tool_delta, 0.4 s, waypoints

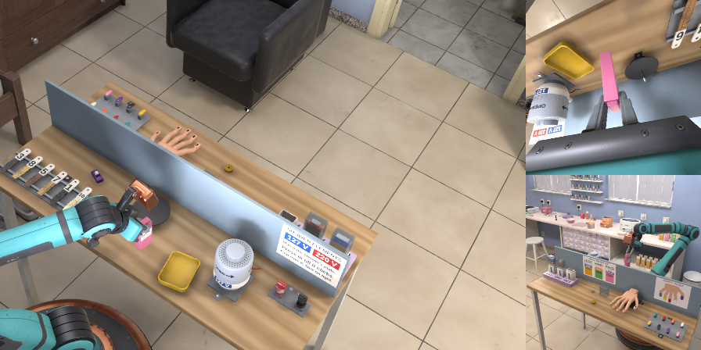R -148 1418 1027, 42 77 49, -76 0 65, 22. Base. Camera 1583, 10 75 66, 99 -13 0

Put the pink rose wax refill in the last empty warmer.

R349431495532498538495 B500500500
